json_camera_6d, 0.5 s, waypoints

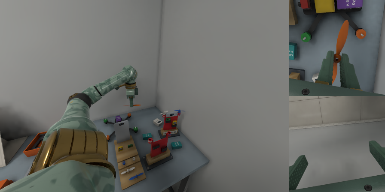R 439 448 -87, 0 90 44, -50 -38 78, 110. L -85 57 646, 0 90 43, -10 -43 90, 13. Base. Head 60 26. Camera 500, 0 -90 -44
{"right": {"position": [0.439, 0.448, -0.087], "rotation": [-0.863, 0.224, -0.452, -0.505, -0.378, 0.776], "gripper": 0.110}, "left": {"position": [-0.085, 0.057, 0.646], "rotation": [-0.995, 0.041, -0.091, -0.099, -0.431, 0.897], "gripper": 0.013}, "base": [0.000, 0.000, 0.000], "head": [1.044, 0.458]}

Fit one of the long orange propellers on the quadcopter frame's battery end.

{"right": {"position": [0.439, 0.448, -0.086], "rotation": [-0.863, 0.224, -0.452, -0.504, -0.377, 0.777], "gripper": 0.110}, "left": {"position": [-0.121, 0.089, 0.725], "rotation": [-0.925, 0.166, -0.342, -0.381, -0.410, 0.829], "gripper": 0.000}, "base": [0.000, 0.000, 0.000], "head": [1.043, 0.458]}
